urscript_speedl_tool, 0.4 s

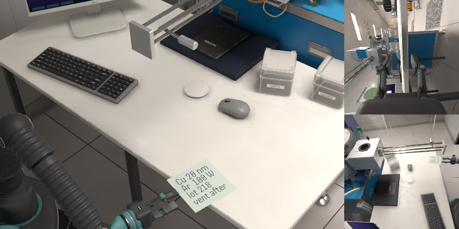R -53 1213 950, 83 7 56, -6 100 -4, 46. Camera 1218, -3 68 74, 100 4 0

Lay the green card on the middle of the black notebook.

speedl(in_tool([0.001, -0.013, 0.081, 0.00, 0.00, 0.00]), a=5)
rq_move(153)
